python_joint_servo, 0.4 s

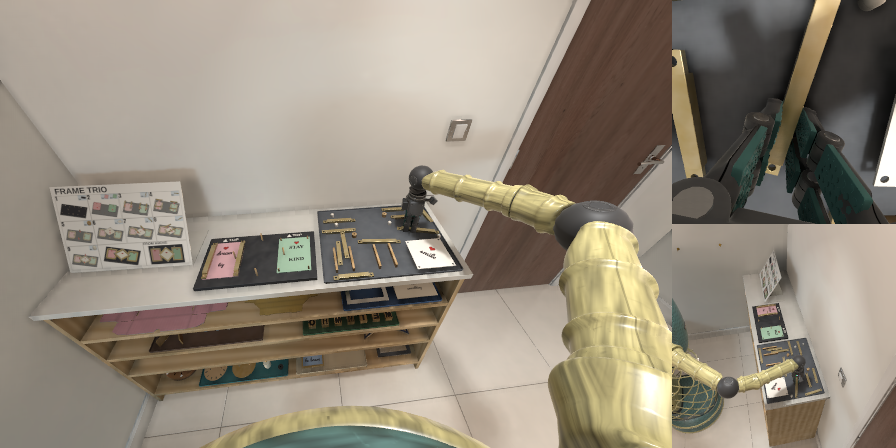R joints 86 48 79 71 92 76 -49, 883 -435 25, -1 0 -100, -95 30 0, 15. Torso joints 715. Base. Head -9 40. Camera 134 -14 723, 75 -11 -65, -15 -99 0
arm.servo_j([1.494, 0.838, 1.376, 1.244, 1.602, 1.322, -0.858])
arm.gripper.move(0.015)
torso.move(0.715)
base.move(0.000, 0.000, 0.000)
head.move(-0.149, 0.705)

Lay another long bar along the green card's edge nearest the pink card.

arm.servo_j([1.533, 0.849, 1.377, 1.266, 1.613, 1.358, -0.851])
arm.gripper.move(0.000)
head.move(-0.147, 0.704)
